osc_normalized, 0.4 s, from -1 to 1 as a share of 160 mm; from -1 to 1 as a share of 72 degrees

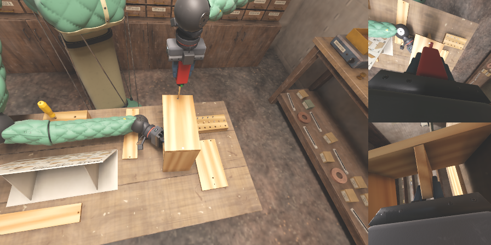R 733 46 118, 94 34 0, 0 0 -100, 16. L 599 135 422, -2 2 -100, 40 92 1, 42. Base. Camera 950 -182 868, -35 39 -85, 58 80 13

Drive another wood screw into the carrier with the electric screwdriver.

[0.003, 0.004, -0.003, 0.000, 0.000, 0.000, 1.00, -0.079, -0.111, 0.264, 0.000, 0.000, 0.000, 0.42, 0.000, 0.000, 0.000]
